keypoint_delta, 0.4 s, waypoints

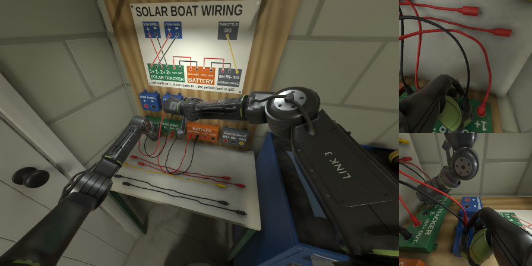R -122 340 593, 2 59 80, -95 -24 20, 3, tips 19 34 107, 18 58 108, 6 45 63, -10 43 56, -22 42 51. L -283 498 630, -32 33 89, -48 -87 15, 2, tips 20 -34 106, 19 -58 108, 6 -45 63, -10 -43 56, -22 -42 51. Base. Head -2 39. Camera 584, 0 63 78, 100 0 0

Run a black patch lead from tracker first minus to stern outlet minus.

R508500516498499500506501498t502524484i505478484m500500500r500500500l500500500 L505498513502502499498495501t501476485i504521485m500500499r500500500l501500500 B500500500 E500500
